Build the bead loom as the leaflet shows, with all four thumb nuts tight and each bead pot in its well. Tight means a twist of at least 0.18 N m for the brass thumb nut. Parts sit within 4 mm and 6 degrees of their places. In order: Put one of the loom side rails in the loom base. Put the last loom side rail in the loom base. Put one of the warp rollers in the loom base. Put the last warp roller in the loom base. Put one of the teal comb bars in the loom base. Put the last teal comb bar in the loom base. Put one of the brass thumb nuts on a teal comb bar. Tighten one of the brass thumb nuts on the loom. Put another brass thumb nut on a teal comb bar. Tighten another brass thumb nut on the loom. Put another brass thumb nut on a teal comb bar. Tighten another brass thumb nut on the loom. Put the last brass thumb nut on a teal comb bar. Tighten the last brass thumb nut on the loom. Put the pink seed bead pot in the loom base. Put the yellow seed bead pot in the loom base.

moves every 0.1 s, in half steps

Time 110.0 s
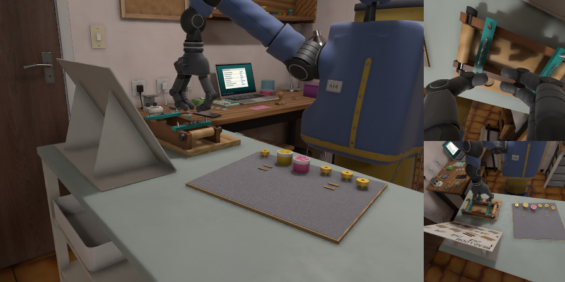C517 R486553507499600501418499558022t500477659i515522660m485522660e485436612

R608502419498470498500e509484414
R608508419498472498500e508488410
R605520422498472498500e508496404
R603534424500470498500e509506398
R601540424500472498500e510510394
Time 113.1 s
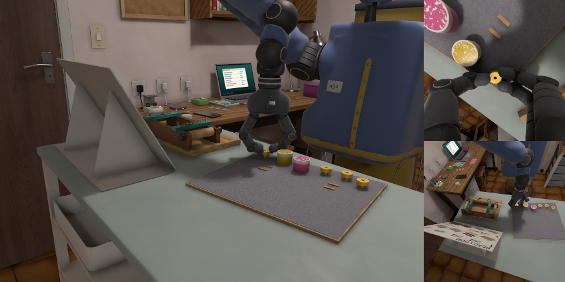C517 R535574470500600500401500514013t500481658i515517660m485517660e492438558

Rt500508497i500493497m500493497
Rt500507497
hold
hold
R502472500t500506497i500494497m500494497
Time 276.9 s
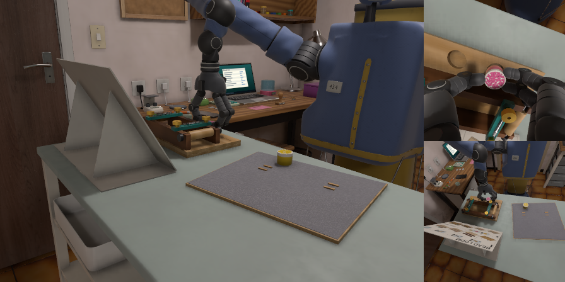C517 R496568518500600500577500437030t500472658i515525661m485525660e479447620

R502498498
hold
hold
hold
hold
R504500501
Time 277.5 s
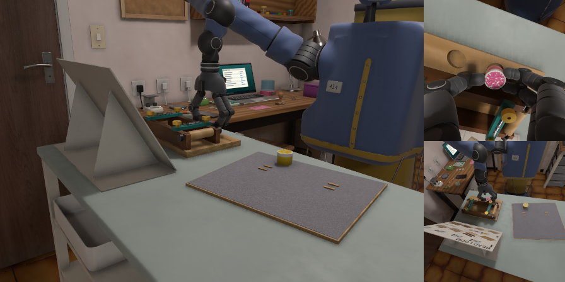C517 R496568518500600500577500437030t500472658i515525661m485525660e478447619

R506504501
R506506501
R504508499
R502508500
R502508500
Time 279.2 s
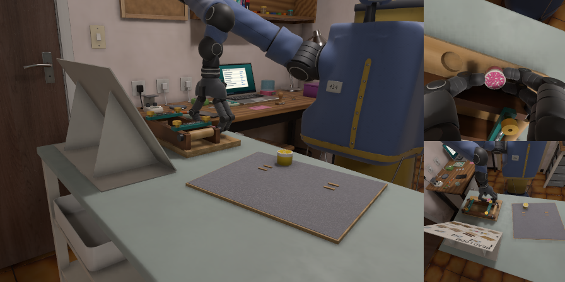C517 R497572518500600500578500437030t500472658i515525660m485525660e477449618

Rt500499500i500501500m500501500
Rt500497500i500503500m500503500
Rt500496500i500504500m500504500
Rt500495501i500507500m500506500
Rt500497500i500505500
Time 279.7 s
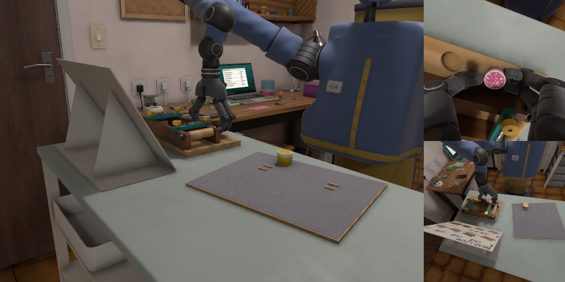C517 R497573518500600500578500437041t500467659i515530661m485530660e477449618

Rm500503500
hold
R502496500
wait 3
R504460499
R506420499
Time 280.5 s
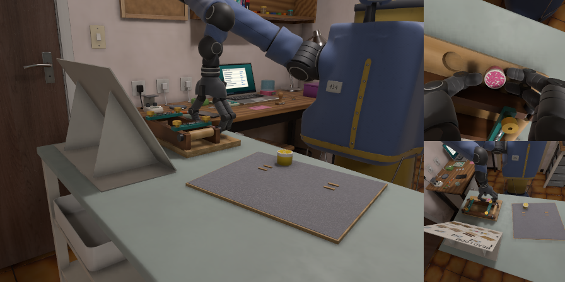C517 R497570518500600500577500437043t500466658i515532661m485532660e478448619

R513398490e532454516
R523404475500504500500m500501500e533450492
R547440441502508500500e519460447
R566486417502510500500t500499501i500501500e507476402
R576514403502510500500m500501500e501488385
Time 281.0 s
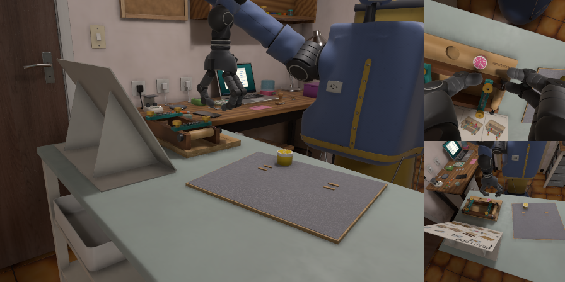C517 R504551509500600500575500434044t500466658i515532661m485533660e484437610

R578520403500512500500e503494385
R578524407498512500500e505500386
R578526407498510498500e507506388
R577528407498510498500e511512386
R576530405498512500500e515518385
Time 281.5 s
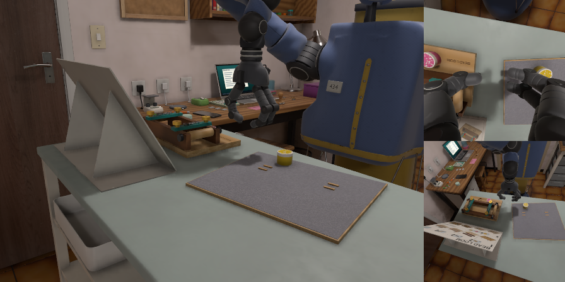C517 R526559481500600501567501426045t500465659i515533661m485533660e488435577

R577530407498512500500e520520388
R573528412498510498500e522522394
R561522425498508498500e519520413
R547518441498508500500e515518433
R531512462e509516459
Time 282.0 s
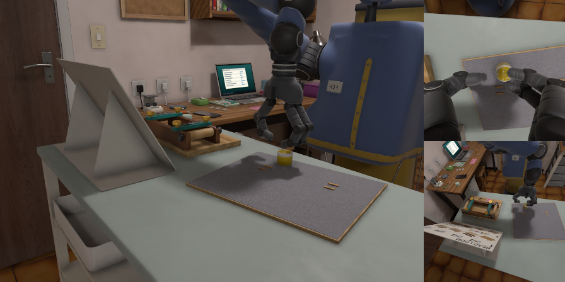C517 R543566460500600501560501420046t500465659i515533661m485533660e495439550

R521506477e501510480
hold
R506500497498500500500
hold
hold
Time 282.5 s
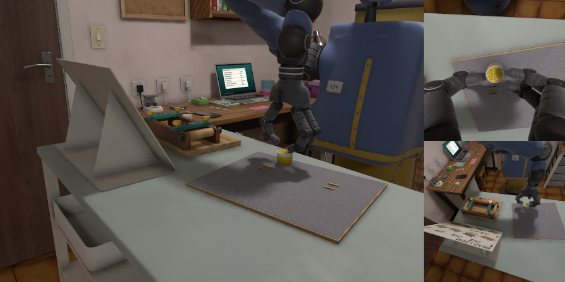C517 R545567457500600500559500419046t500465659i515533661m485533660e496440546

hold
R502514500500502500500
R502530500
R502532500
R504518499
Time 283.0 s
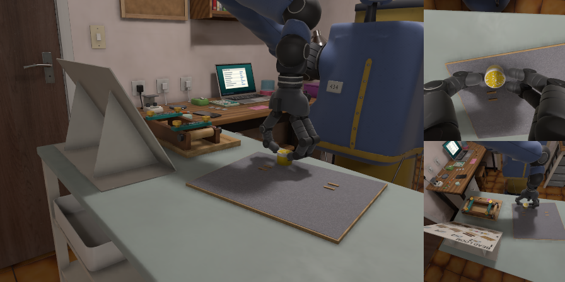C517 R545572457500600500558500419046t500465659i515533661m485533660e495443544

R504506499
hold
hold
Rt500503500i500495500m500496500
Rt500510500m500489500
Ri500494500m500493500
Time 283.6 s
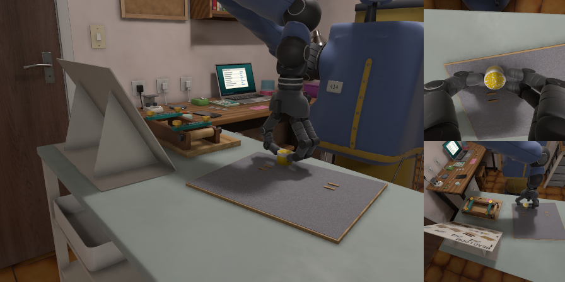C517 R545573457500600500558500419039t500468659i515530661m485530660e495444544

Rt500505500i500494500m500495500
Rt500497499i500494499m500500499
Rt500499498i500499499m500497499
Rt500503497i500498498m500495498
Rt500505498
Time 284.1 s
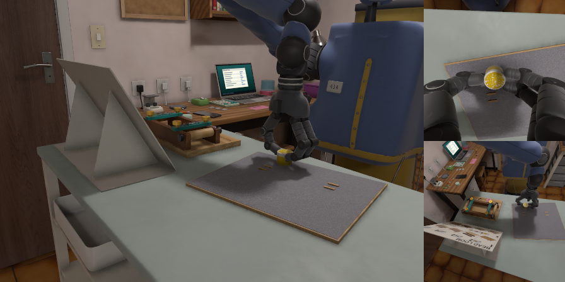C517 R545573457500600500558500419033t500470658i515526660m485526660e495444544

hold
Rt500504498i500498499
Rt500505498i500497499m500495498
hold
Rt500505499i500496499m500494498
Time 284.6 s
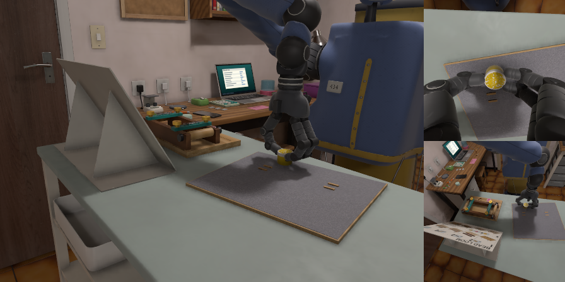C517 R545573457500600500558500419031t500472658i515526660m485525660e495444544

R500494502
R495476509
R485456522e495476541
R461450554e482472579
R437454585e466478611
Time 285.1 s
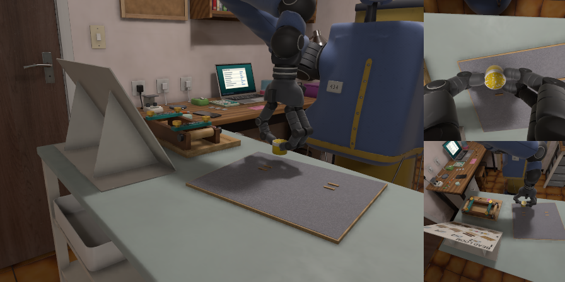C517 R541566463500600500558500419031t500472658i515525660m485525660e493440554

R425460601e462486628
R423462603t500506498i500496499m500493498e469490629
R425462601t500507497i500495498m500493497e475492628
R424460599m500492496e481494628
R424460599t500508497i500494498e485500629
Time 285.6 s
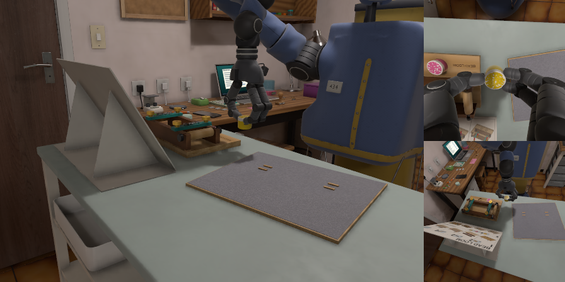C517 R519556490500600499558499419030t500472658i515525660m485525660e485437590

R425462601t500508498m500492497e491504628
R423474603e494512624
R421488603e493524618
R421510603e491538612
R423526601e488546605
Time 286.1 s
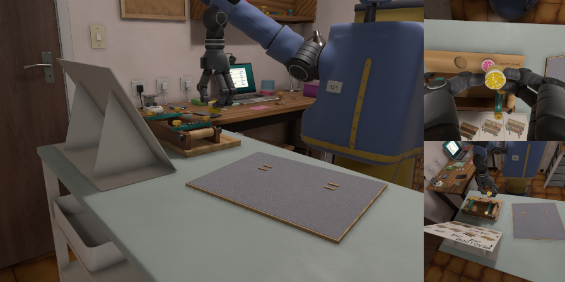C517 R498552517500600499558499419030t500472659i515525660m485525660e483442624

R426538597e489552596
R433544588502500502500e489554586
R457552558e487550552
R481556527e484536516
R497542506
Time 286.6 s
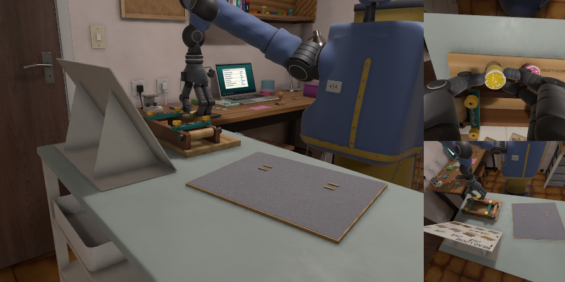C517 R483565536501600499559499419030t500472659i515525660m485525660e479454642

R502524502
hold
R502500500t500505499i500496499m500493497
hold
hold
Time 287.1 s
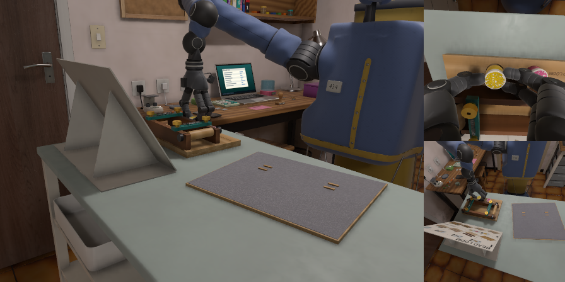C517 R483568536500600500558500419031t500472659i515525660m485525660e478456641

Rt500505498
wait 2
R502498500
R502502502
R504504501
R504506499
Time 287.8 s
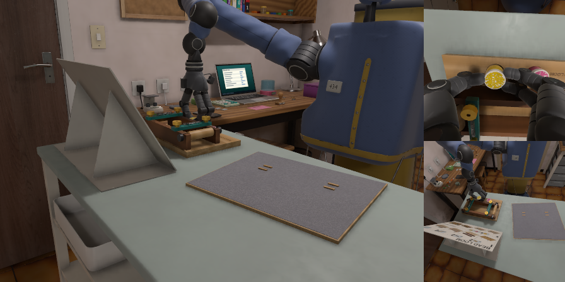C517 R483569536500600500558500419031t500472659i515525660m485525660e478456641

R504508499
R502510500
R502508500
R502508500
R504506499
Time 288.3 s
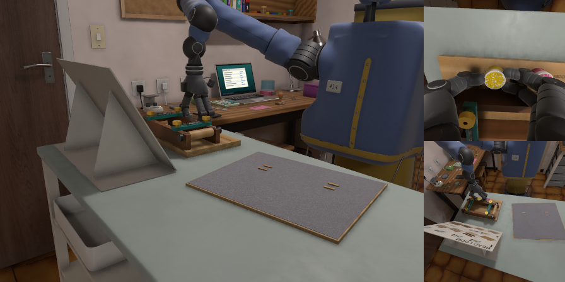C517 R483572536500600500558500419031t500472659i515525660m485525660e477458641

hold
R502496500t500507498m500493497
Rm500492496
hold
Ri500496498
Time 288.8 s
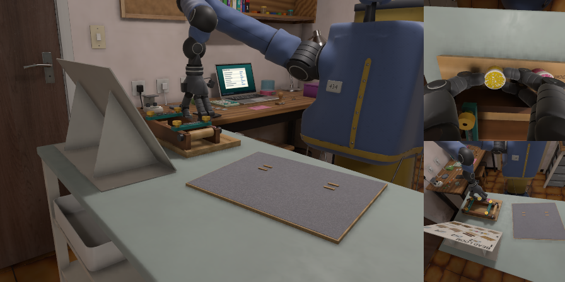C517 R483573536500600500558500419030t500472659i515525660m485525660e477458641

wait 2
Rt500504498i500497499m500495498
Rt500501500i500499500m500499500
Rt500499500i500501500m500501500
Rt500498500i500503500m500503500
Rt500496500i500504500m500504500
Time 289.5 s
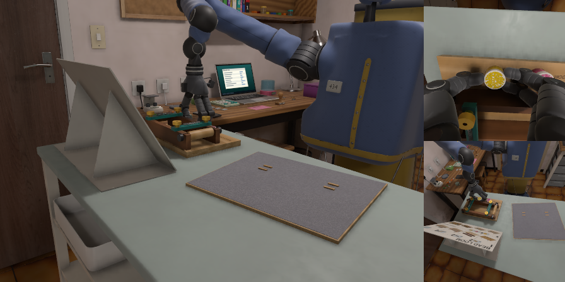C517 R483572536500600500558500419033t500470659i515526661m485526660e477458641

Rt500495500i500506500m500506500
hold
Rt500499500
hold
hold
R504462499
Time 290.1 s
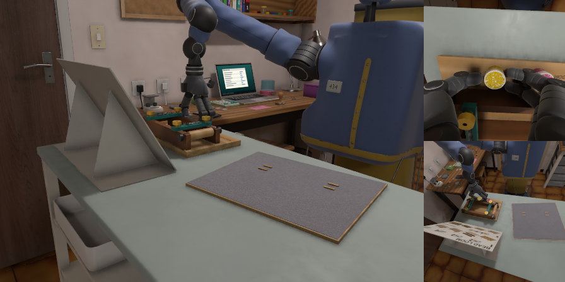C517 R483573536500600500558500419043t500466659i515532661m485532660e477458641

R504424499t500500499
R504398499e526462517
R504392501t500497500i500503500m500503500e532454514
R506388503t500497501i500503501m500503501e532456514
R513388504i500503501e532458514
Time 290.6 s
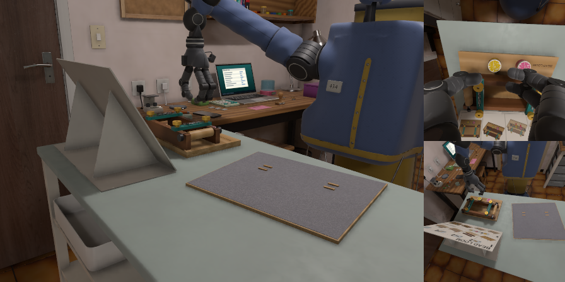C517 R484548536500600499559499419047t500465659i515534661m485534661e484448645

R521390509t500496507i500508511m500508511e534458514
R526394513i500504506m500505506e538454515
R524410513t500490515i500509514m500509514e542452513
R521430509t500495507i500501502m500501502e540456509
R515456506t500493508i500507508m500506508e527470505
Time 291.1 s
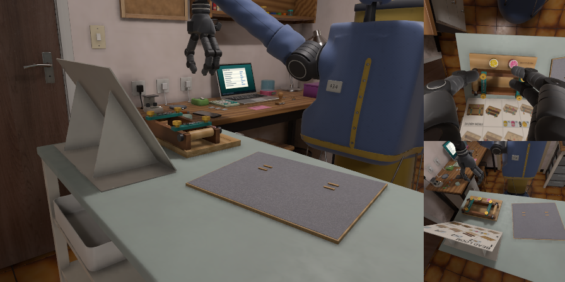C517 R489523539500600499559499419066t500456673i515544674m485544674e495435649

R508474503t500497503m500504504e514484502
R504486501t500497503m500505505
hold
Rt500498501
hold
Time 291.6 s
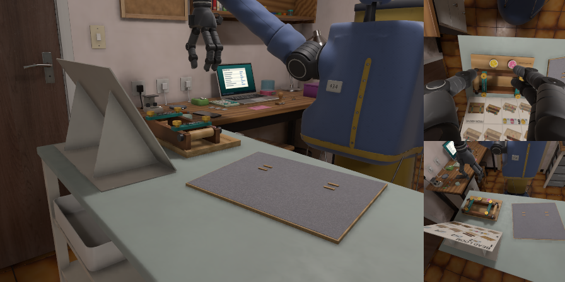C517 R490519540500600500559500419074t500451676i515548678m485548678e498432649

hold
hold
hold
hold
hold
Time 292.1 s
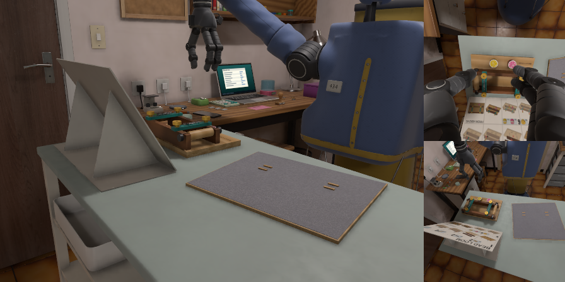C517 R490519540500600500559500419075t500450677i515548678m485548678e498432649

hold
hold
hold
hold
hold
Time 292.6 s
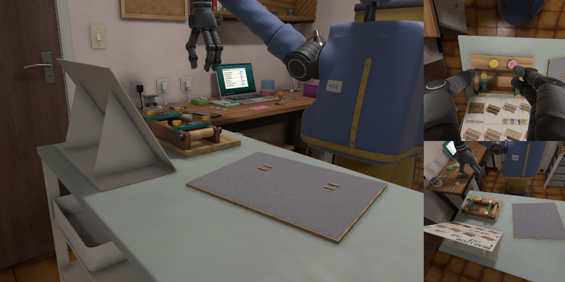C517 R490519540500600500559500419075t500450677i515548678m485548678e498432649

done
